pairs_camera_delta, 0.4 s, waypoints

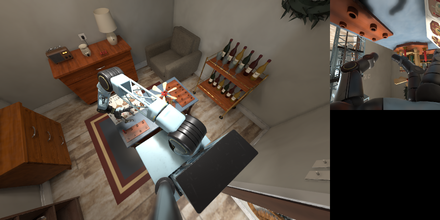R -334 74 1121, 78 34 52, 7 -88 47, 36, tips 0 -30 176, 30 125 157, 0 29 178, -30 125 157. Camera 1151, 0 -49 -87

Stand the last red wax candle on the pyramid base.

position x=-143 y=+79 z=-48 rotation rx=+0.0 ry=+8.4 rz=+18.0 grip=-1 thumb thumb_x=+0 thumb_y=+0 thumb_z=+0 index index_x=+0 index_y=+0 index_z=+0 middle middle_x=+0 middle_y=+0 middle_z=+0 ring ring_x=+0 ring_y=+0 ring_z=+0
